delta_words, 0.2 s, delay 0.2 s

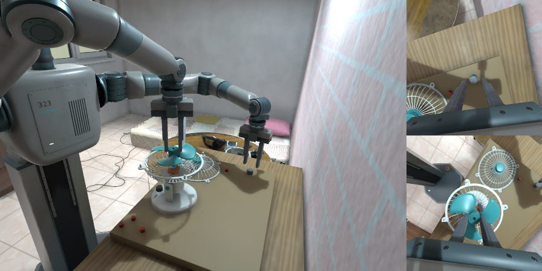R -90 363 698, 0 100 0, 100 0 7, 35. L 231 525 886, 0 100 0, 87 0 -50, 46. Base. Camera 611, 1 41 91, 100 -3 0

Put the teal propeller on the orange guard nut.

R down 8 close 34 L left 1 down 14 away 1 tipaway 0 B500500500
